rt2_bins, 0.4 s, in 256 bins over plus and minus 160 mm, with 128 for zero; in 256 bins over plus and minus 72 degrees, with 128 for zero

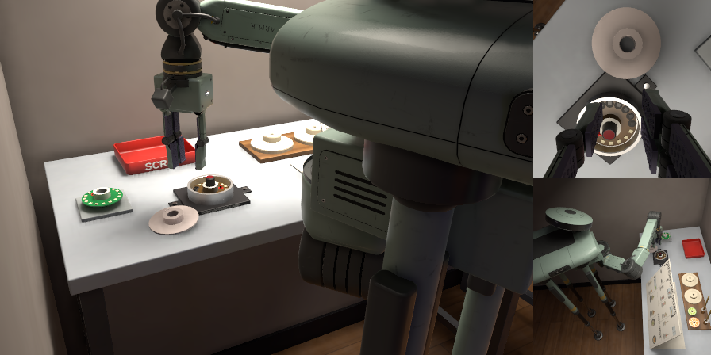R 609 -65 106, 0 1 -100, 93 37 1, 34. Base. Camera -19 444 446, 59 -68 -43, -75 -66 1

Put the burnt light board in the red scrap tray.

0 131 91 119 128 128 90 179 128 128 128
